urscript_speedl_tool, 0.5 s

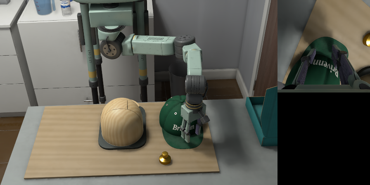R 175 1050 1107, 0 100 0, -86 0 -51, 50. Base. Camera 1898, -2 60 80, 100 4 0

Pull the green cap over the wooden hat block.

speedl(in_tool([0.002, -0.001, 0.044, 0.00, 0.00, -0.02]), a=5)
rq_move(150)
set_base([0.000, 0.000, 0.000])
